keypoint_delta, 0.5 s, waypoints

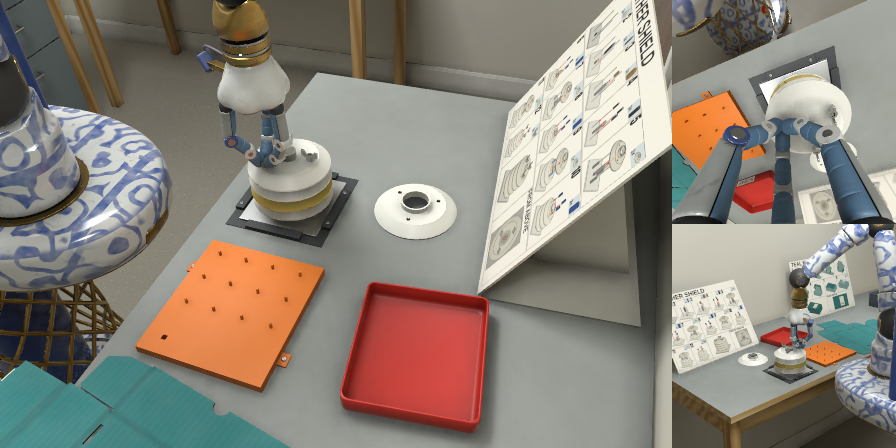R -126 508 675, 1 100 -1, 95 0 32, 1, tips 0 -10 147, 7 1 144, -9 3 146. Base. Camera 614, -4 69 72, 100 6 0

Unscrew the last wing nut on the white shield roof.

R501502497519500492480500511t500509495i492498496m511495494 B500500500
